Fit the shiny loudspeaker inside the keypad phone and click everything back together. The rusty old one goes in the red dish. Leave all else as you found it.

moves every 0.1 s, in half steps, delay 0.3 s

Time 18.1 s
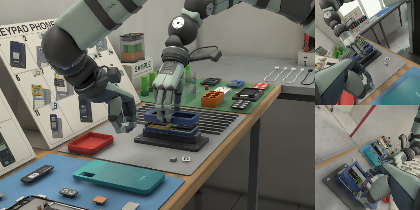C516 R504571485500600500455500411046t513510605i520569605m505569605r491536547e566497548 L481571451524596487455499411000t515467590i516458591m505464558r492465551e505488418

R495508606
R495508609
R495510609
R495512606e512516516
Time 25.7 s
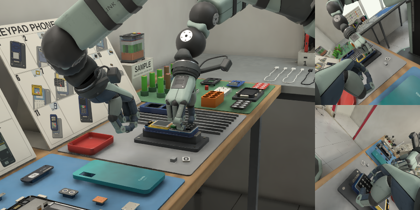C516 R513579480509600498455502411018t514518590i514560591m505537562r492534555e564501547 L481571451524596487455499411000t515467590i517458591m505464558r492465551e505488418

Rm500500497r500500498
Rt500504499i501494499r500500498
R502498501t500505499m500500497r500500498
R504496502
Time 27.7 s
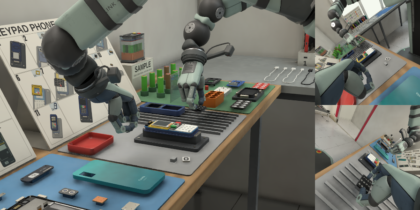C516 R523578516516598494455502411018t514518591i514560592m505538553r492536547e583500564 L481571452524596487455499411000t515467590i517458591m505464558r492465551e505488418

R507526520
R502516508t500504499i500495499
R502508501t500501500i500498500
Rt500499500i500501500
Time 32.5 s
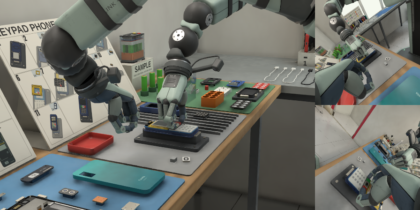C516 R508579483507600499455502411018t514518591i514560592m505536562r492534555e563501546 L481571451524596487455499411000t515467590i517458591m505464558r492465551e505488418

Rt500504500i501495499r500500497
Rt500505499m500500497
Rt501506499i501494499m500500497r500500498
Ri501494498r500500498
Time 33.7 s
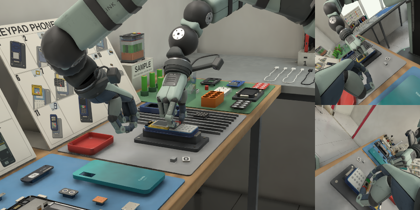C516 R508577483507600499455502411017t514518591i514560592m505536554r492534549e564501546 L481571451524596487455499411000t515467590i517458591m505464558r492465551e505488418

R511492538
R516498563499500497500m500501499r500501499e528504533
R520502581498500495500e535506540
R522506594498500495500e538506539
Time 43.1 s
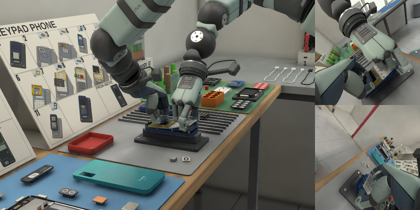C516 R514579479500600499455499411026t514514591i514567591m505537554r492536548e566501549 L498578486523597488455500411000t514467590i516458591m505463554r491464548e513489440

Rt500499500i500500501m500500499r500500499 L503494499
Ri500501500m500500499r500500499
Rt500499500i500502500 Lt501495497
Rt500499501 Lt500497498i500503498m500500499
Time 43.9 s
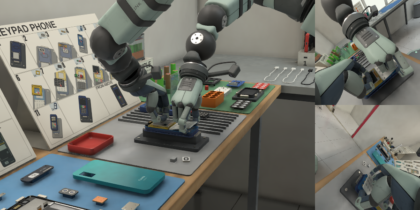C516 R514580479500600500455499411029t513512592i513569592m505537554r492536548e566502549 L498577485523597488455500411000t514467590i516458591m505462553r492464547e513488440

Rt499497502i499502503m500500505r500499505 L501496498
Rt499496505i500505506m500499504r500499504 L498488495r500500501
R501496498t500496506i500505507 L492480485
R501490498m500500502 L478482461
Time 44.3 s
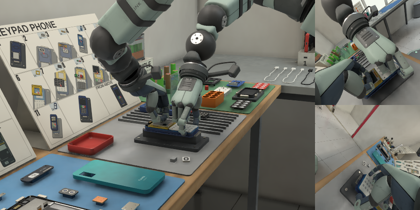C516 R514580479500600500455499411038t513505595i512573595m505537559r492534553e566502549 L498577485523597488455500411000t514467590i516457591m505464556r492465550e513488440

R501484498t500501500i500497497 L464488437500498500500t500498499
R500482500t500506492i500495494 L459492430501492503500t500501499i500498499m500500502r500501502
R500482500501500498500t500505493 L460496435502486505500t500507500i499491500m500501503r500501504
R498486504498500492500t500504494i500496494 L472498451501476507500t500511500i498487500m500501503r500501504
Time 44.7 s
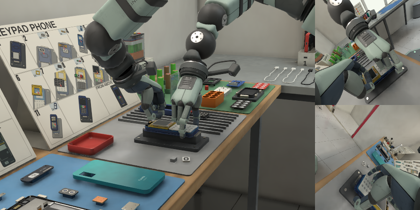C516 R514578479499600499455499411043t513501601i512578601m505537562r492534555e566501549 L493574478523597488456500410000t514467590i516457591m505464556r492465550e511486435

R495492504494500485500t500500501i500498500 L482498465499468511500i498488501m500501503r500500503
R493496505494500478500t500504501i500495499m500500498r500500499 L485500474500464513500i499493500m500500502r500500502
R490496506493500476500t500501499i500500499m499500500r500500501 L485500474501464514500t500502500i500498500m500499503
R490496506493500480500t500503499i500497498m500500499r499500500 L485502474501464512500
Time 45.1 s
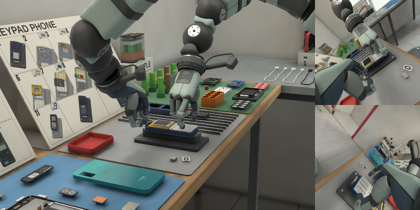C516 R513576480505600498455500411035t513507594i512571594m505537562r492534555e566499548 L486574467519598492471498404007t514475590i515446591m505465560r492466554e512482429

R494498503496500486500t500504499i501496499m500500498r500500498 L485500474501464512500
Rt500499499i500501499m500500501r500500501 L485500474500464513500t500499500i500501500
R502498501499502497500t500498500i500501500m500500501r500500501 L485500474500466513500
Rt500501500i500499499m500499500r500501500 L485500474500466513500
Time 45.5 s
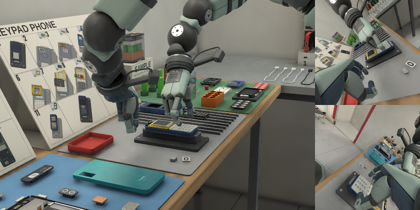C516 R511575481520598493456503410030t513510594i513568593m505537561r491534555e563501545 L482574461512599497498497400011t514477590i515444591m505464562r492466556e515475428

Rt500499499i500501500m500500501r500500501 L488500475501468512500
Rr500500501 L490502481501474510500
Rr500500501 L493500487501482507500
Rt500499499 L497500494501490503500
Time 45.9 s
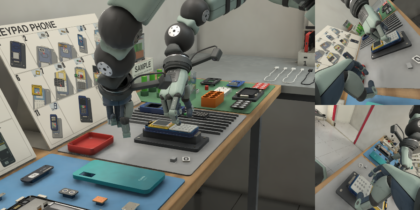C516 R511575481521597493455503411030t513510594i513568593m505536561r492534555e563501545 L479574455503600499523499403010t514477590i515445591m505464563r492466556e518471427

L501498498
hold
hold
hold
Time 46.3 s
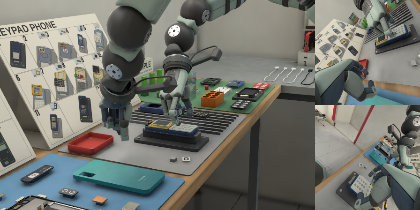C516 R511575481521597493455503411032t513508592i513570593m505537563r492534556e563501545 L477575454500600500532500405010t514476590i515445591m505464563r492466556e518470426

hold
L504498502
hold
L504500502
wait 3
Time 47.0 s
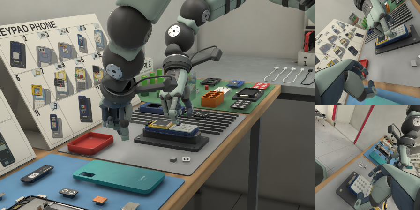C516 R511575481521597493455503411032t513508592i513570593m505537563r492534556e563501545 L477575454500600500532500405010t514476590i515445591m505464563r492466556e519470426

R503512499499500502500
R504522500e496524503
R504522502
R502512501
R503506499
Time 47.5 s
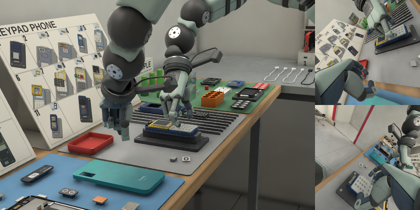C516 R512578480521598492455503411032t513508592i513570593m505537563r492534556e562503546 L477575454500600500532500405010t514476590i515445591m505464563r492466556e519470426

hold
hold
Rt500502499i500499499
Rt500505499i500496499
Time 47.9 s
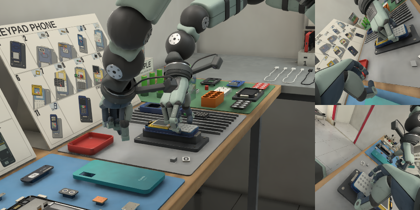C516 R512580481520598492455502411032t513508592i513570593m505537563r492534556e562504546 L477575454500600500532500405010t514476590i515445591m505464563r492466556e518470426

hold
Ri500497499
Rt501504499i501496499
Rt500502499i500498499m500500499r500500499
Rt500503499i500497499m500500497r500500497
hold
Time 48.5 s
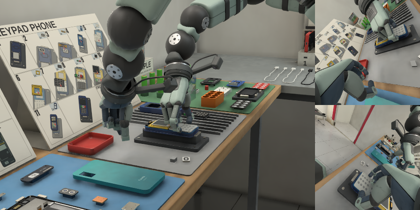C516 R512580481520598492455502411027t513512591i513567592m505537563r492534556e562504546 L477575454500600500532500405010t514476590i515445591m505464563r492466556e518470426

Rm500500497
Rm500500497r500500498
Rr500500498
Rm500500498r500500498
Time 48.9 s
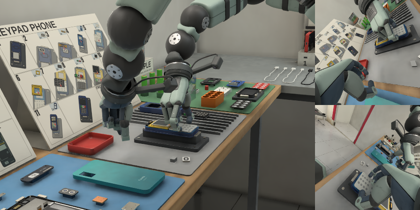C516 R512580481520598492455502411026t513513591i513566591m505537559r492534553e562504546 L477575454500600500532500405010t514476590i515445591m505464563r492466556e518470426

R502496501
R502494501
R501492498
R501490498
R503486499
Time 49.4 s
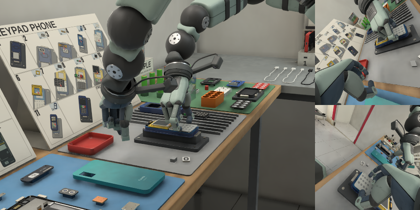C516 R512579481520598492455502411025t513513591i513566591m505537557r492534551e562504546 L477575454500600500532500405010t514476590i515445591m505464563r492466556e518470426

R505484503
R512488516
R524494531
R539498551
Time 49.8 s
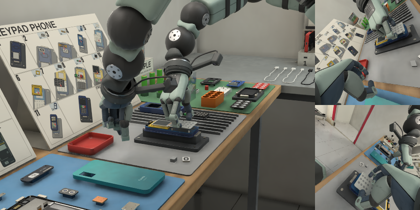C516 R512577481520598492455502411025t513513591i513566591m505537557r492534551e563502546 L477575454500600500532500405010t514476590i515445591m505464563r492466556e518470426

R551502566
R557506574
R560506578e565504556
R560506578
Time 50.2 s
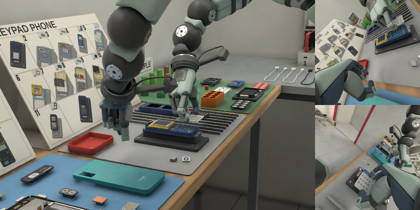C516 R519576491520598492455502411025t513513591i513566591m505537557r492534551e571501554 L477575454500600500532500405010t514476590i515445591m505464563r492466556e518470426

R558508577500500500500
R552516567
R545524556
R533530543
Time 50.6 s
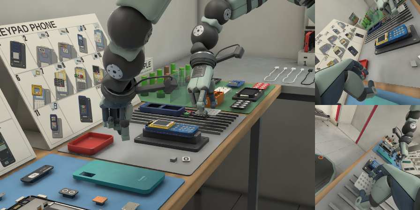C516 R531578507520598492455502411025t513513591i513566591m505537557r492534551e585501565 L477575454500600500532500405010t514476590i515445591m505464563r492466556e518470426

R524532531
R514526517
R506516506t500502500i500498500r500501499 L501498498
Rt500501500i500499500r500500499
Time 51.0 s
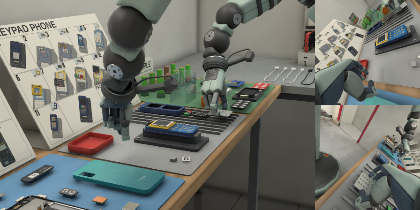C516 R539584517520598492455502411025t513513591i513566591m505537557r492534551e593503570 L477575454500600500532500405010t514476590i515445591m505464563r492466556e518470426

R501502498t500499500i500501500r500499500
Rr500499501
Rt499499500i500502500r500500501
Rt500497500i500503500m500500502r500500502
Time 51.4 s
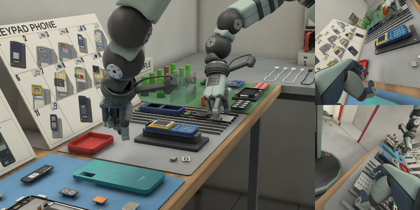C516 R539586518520598492455502411026t513513591i513566591m505537557r492534550e593504570 L477575454500600500532500405010t514476590i515445591m505464563r492466556e518470426

Rm500500504r500500503
Rm500500504r500500503
Rm500500503r500500503
Rm500500502
hold
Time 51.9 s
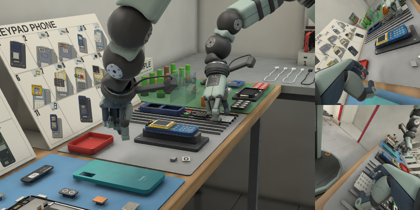C516 R539587518520598492455502411030t513510591i513569591m505537559r492534553e593504570 L477575454500600500532500405010t514476590i515445591m505464563r492466556e518470426

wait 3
R501498498
R499498497499500502500
hold
hold
R503500499
R503496499
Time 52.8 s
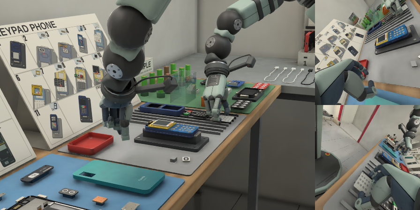C516 R539586518520598492455501411030t513510591i513569591m505537562r492534555e593504570 L477575454500600500532500405010t514476590i515445591m505464563r492466556e518470426

R502478496
R496456491t499498501i499501501
R473448474e478482486
R448454454i500501501e447486471
R427474438501500498500e421494457
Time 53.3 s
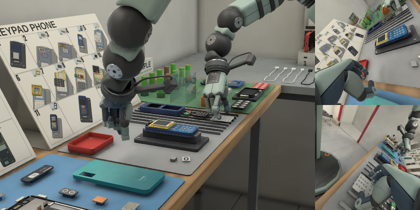C516 R539582518519598491455501411031t513510591i513570591m505537562r492534555e594502570 L477575454500600500532500405010t514476590i515445591m505464563r492466556e518470426

R415490431e409504446
R411498429
R411500429500500500500
R415500431
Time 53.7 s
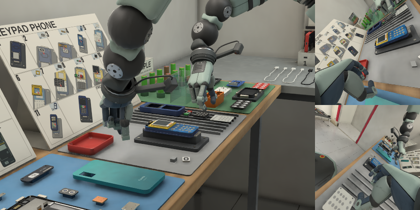C516 R524576506520598492455502411033t512508592i513571592m505537562r492534555e580500562 L477575454500600500532500405010t514476590i515445591m505464563r492466556e518470426

R419500436
R436500450
R457500465
R480498482
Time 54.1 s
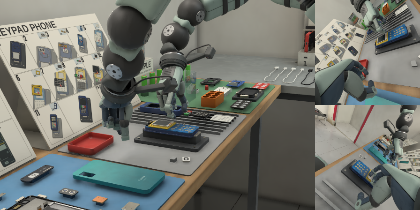C516 R505576491521597492455503411033t512508592i513571592m505537562r492534555e563502546 L477575454500600500532500405010t514476590i515445591m505464563r492466556e518470426

hold
hold
hold
hold
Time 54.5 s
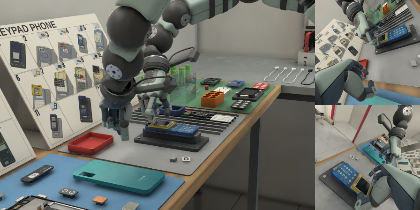C516 R499576486521598492455502411033t512508592i513571592m505537562r492534555e558503539 L477575454500600500532500405010t514476590i515445591m505464563r492466556e518470426

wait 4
R504500502
hold
R504500502
R504498502
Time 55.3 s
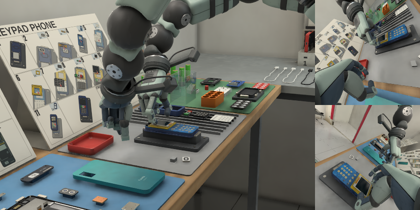C516 R499576486520598492455502411033t512508592i513571592m505537562r492534555e558503540 L477575454500600500532500405010t514476590i515445591m505464563r492466556e518470426

hold
hold
R504506502
R505512503499500502500
R504514502
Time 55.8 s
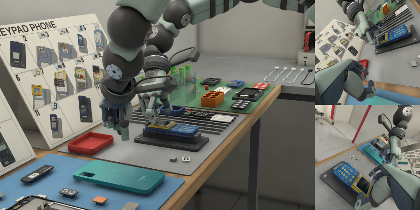C516 R499576487520598492455502411033t512508592i513571592m505537562r492534555e558503540 L477575454500600500532500405010t514476590i515445591m505464563r492466556e518470426

R504510502
hold
R503500499
Rt501502499i500498499
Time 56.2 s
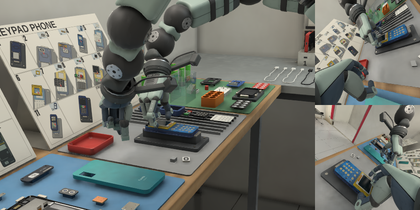C516 R500579487520598492455502411033t512508592i513571592m505537562r492534555e558505540 L477575454500600500532500405010t514476590i515445591m505464563r492466556e518470426

Rt501505499i500495499
Rt501505499
Ri500496500
Rt501505500i501495500
Rt500502499i500498499
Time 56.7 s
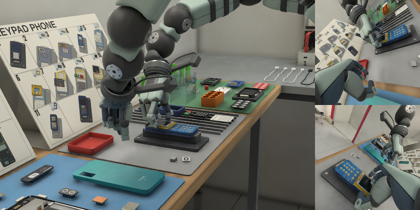C516 R500579487520598492455502411028t513512591i513567592m505537562r492534555e558505540 L477575454500600500532500405010t514476590i515445591m505464563r492466556e518470426

Ri501497499m500500497r500500498
hold
Rt500502500r500500497
Rm500500497
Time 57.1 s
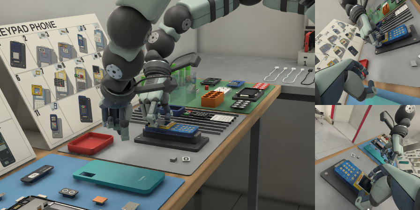C516 R500579487520598492455502411026t513513590i513566591m505537562r492534555e558505540 L477575454500600500532500405010t514476590i515445591m505464563r492466556e518470426

Rr500500498
Rr500501498
Rm500500499
hold
R504496502
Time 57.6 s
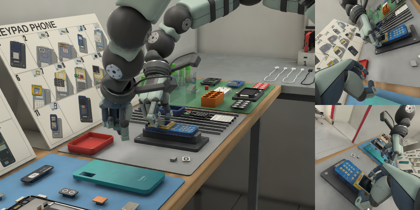C516 R500579487520598492455502411026t513513591i514566591m505537557r492534551e558505540 L477575454500600500532500405010t514476590i515445591m505464563r492466556e518470426

R504494502
R502492501
R503490499i500496499
R503486499
R506484501t500503499
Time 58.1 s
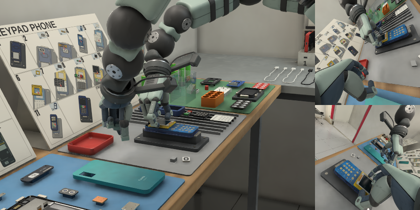C516 R500579487520598492455502411025t513514591i514566592m505537557r492535551e559504540 L477575454500600500532500405010t514476590i515445591m505464563r492466556e518470426

R523486508
R545492518e526500537
R571498529
R592504536
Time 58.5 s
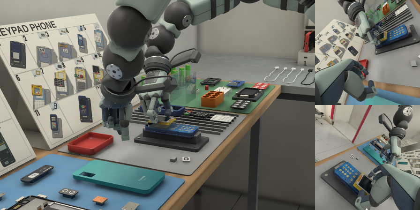C516 R500576487520598492455502411026t514513591i513566591m505537557r492535551e560502542 L477575454500600500532500405010t514476590i515445591m505464563r492466556e518470426

R595510538
R587520533
R566534525
R544544515
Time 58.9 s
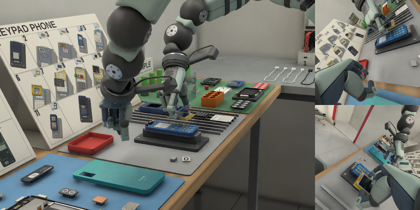C516 R516576494520598492455502411025t514513591i513566591m505537557r492535551e572502556 L477575454500600500532500405010t514476590i515445591m505464563r492466556e518470426

R523538508
R512524504t500502500i500497500
R504510500t500501500i500499500
Rt500499500i500501500
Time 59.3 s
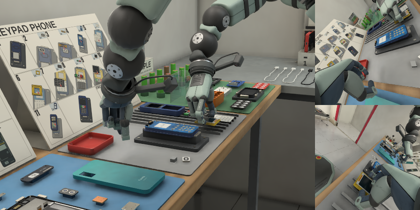C516 R528584498520598492455502411025t514513591i513566591m505537557r492535551e578505562 L477575454500600500532500405010t514476590i515445591m505464563r492466556e518470426

hold
Rt500499500i500502500
Rt500497500i500503500m500500502r500499502
Rt499497500m500500504r500499503
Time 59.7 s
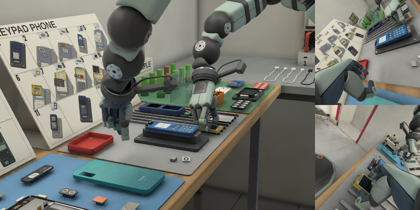C516 R529586499520598492455502411026t514513591i513566592m505537557r492535551e578506562 L477575454500600500532500405010t514476590i515445591m505464563r492466556e518470426

Rm500500504r500499504
Rm500500503
Rt500499500m500500502r500500502
hold
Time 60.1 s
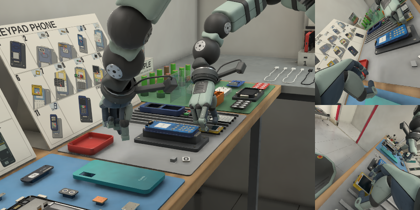C516 R529586499520598492455502411030t513510591i513569592m505537559r492534553e578506562 L477575454500600500532500405010t514476590i515445591m505464563r492466556e518470426

Rm500500501
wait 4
R501500498
hold
hold
hold
R501482498
R498466495t500499501i500501501
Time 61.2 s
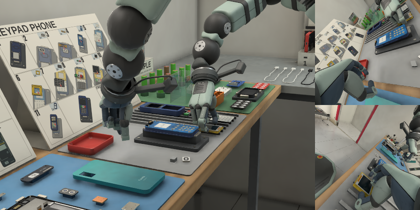C516 R529586499520598492455502411031t513509591i513570592m505537562r492534555e578506561 L477575454500600500532500405010t514476590i515445591m505464563r492466556e518470426

R482456483e490486490
R462456473
R439470465499500502500
R426488460
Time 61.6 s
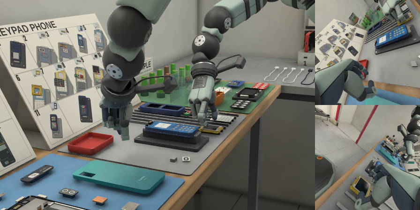C516 R527581497520598492455502411032t513509591i513570592m505537562r492534555e577503561 L477575454500600500532500405010t514476590i515445591m505464563r492466556e518470426

R424498459
R431498463499500502500
R447496471
R465498481499500502500
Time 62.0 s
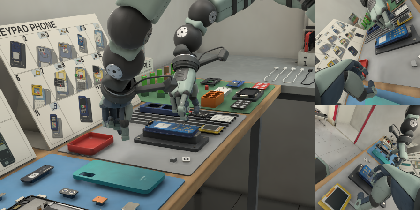C516 R512577489519598491455501411033t513508592i513571592m505537562r492534555e567502551 L477575454500600500532500405010t514476590i515445591m505464563r492466556e518470426

R484498491
hold
hold
hold
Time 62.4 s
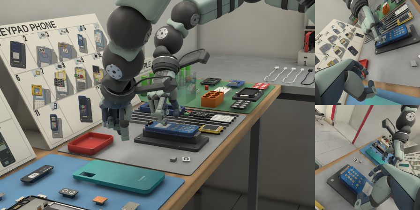C516 R504577485519598491455500411033t513508592i513571592m505537562r492534555e561503543 L477575454500600500532500405010t514476590i515445591m505464563r492466556e518470426

hold
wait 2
R502510501
R502520501498500499500
R503520499
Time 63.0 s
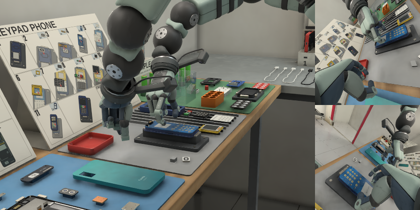C516 R504576485519598491455500411033t513508592i513571592m505537562r492534555e561503543 L477575454500600500532500405010t514476590i515445591m505464563r492466556e518470426

R501512498
R502506501
R502502501
hold
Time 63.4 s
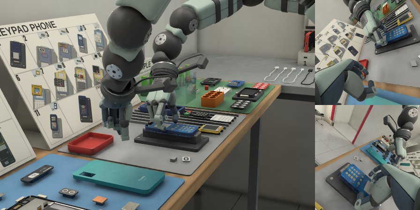C516 R503580485519598490455500411033t513508592i513571592m505537562r492534555e560506543 L477575454500600500532500405010t514476590i515445591m505464563r492466556e518470426

Rt500502499i500498499
Rt500505499i500495499
hold
Ri500496499
Rt500501499
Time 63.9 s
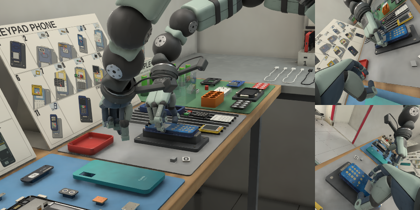C516 R503581485519598490455500411030t513510591i513569592m505537562r492534555e560506543 L477575454500600500532500405010t514476590i515445591m505464563r492466556e518470426

Rt500502499i500496499m500500498r500500498
Rt500503500m500500497
Rr500500497
Rt500502500i500497500m500500497
Rr500500498
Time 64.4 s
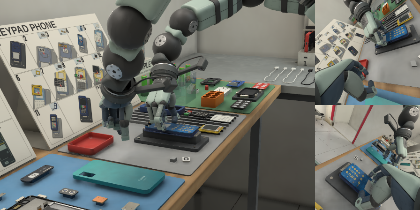C516 R503580485519598490455500411027t513512590i513566591m505537561r492534554e560506543 L477575454500600500532500405010t514476590i515445591m505464563r492466556e518470426

Rm500500498r500501498
hold
R503496499
R503492499
R502488501
R502484501
